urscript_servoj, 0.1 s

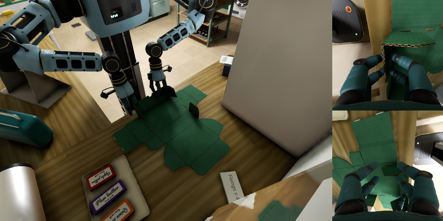R joints 82 59 -109 127 -122 67 84, 394 -188 101, 21 3 -98, -97 13 -20, 39, tips 19 -27 131, 19 28 131, -19 27 131, -19 -28 131. L joints 71 22 -111 114 -137 67 105, 352 -12 44, 26 -17 -95, 97 0 26, 0, tips 19 7 128, 19 -5 128, -19 -6 128, -19 7 128. Torso joints 885. Base. Camera 902 -349 656, -54 36 -76, 62 78 -6
servoj([1.4324, 1.0330, -1.9073, 2.2207, -2.1221, 1.1708, 1.4583]) # right
rq_move(166) # right
set_thumb([0.019, -0.027, 0.131]) # right
set_index([0.019, 0.028, 0.131]) # right
set_middle([-0.019, 0.027, 0.131]) # right
set_ring([-0.019, -0.028, 0.131]) # right
servoj([1.2408, 0.3794, -1.9413, 1.9869, -2.3885, 1.1624, 1.8281]) # left
rq_move(255) # left
set_thumb([0.019, 0.007, 0.128]) # left
set_index([0.019, -0.005, 0.128]) # left
set_middle([-0.019, -0.006, 0.128]) # left
set_ring([-0.019, 0.007, 0.128]) # left
set_torso([0.885])
set_base([0.000, 0.000, 0.0000])

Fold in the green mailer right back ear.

servoj([1.4349, 1.0346, -1.8659, 2.0965, -1.9810, 1.1266, 1.4976]) # right
rq_move(164) # right
set_middle([-0.019, 0.028, 0.131]) # right
servoj([1.2417, 0.3918, -1.9495, 2.0022, -2.3832, 1.1433, 1.7994]) # left
set_thumb([0.019, -0.013, 0.116]) # left
set_index([0.019, 0.030, 0.096]) # left
set_middle([-0.019, 0.026, 0.102]) # left
set_ring([-0.019, -0.027, 0.101]) # left
